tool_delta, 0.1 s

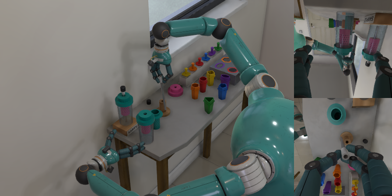R 22 967 1465, 0 100 -1, -79 1 61, 0, tips 0 -9 145, 12 14 147, -12 2 144. L -130 1072 1200, 63 -1 78, -78 0 63, 126, tips 0 76 145, 12 -74 147, -12 -74 147. Base. Camera 1972, -3 59 81, 100 5 0

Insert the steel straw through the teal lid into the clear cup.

R518496467500500483500t500506497i500491497m500498499 L500500500t500500499i500499500m500500500 B500500500
